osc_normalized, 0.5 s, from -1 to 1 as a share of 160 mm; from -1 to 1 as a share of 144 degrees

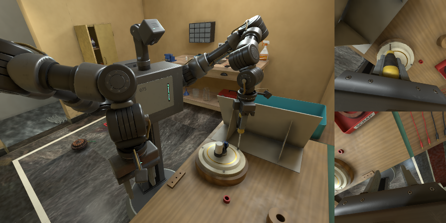R 489 -271 247, 1 0 -100, 0 -100 0, 56. L 464 226 223, -1 0 -100, 72 -70 0, 29. Base. Camera 783 -356 634, -74 47 -48, 57 82 -7

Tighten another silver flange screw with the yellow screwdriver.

[0.000, 0.000, 0.000, 0.000, 0.000, 0.000, -0.01, -0.007, 0.029, -0.001, -0.002, -0.001, -0.423, 1.00, 0.000, 0.000, 0.000]
